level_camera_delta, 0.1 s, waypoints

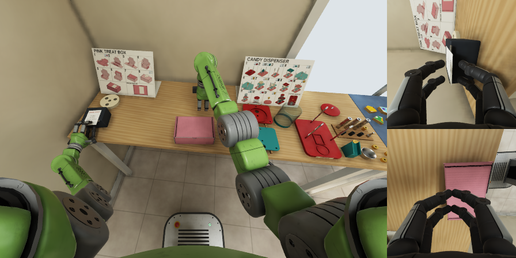R 50 577 545, 0 100 1, -2 1 -100, 0, tips 18 -5 146, 18 8 146, -18 5 146, -18 -8 146. L -602 679 496, -8 17 98, 1 99 -17, 25, tips 18 21 147, 18 -20 147, -18 -21 146, -18 21 146. Base. Head 0 55. Camera 1606, 0 82 57, 100 0 0

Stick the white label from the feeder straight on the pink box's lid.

R499499499500500500500t500503499i500495498m500495498r500505497 L499500512499500500501t500499500i500500500m500500500r500500500 B500500500 E499499
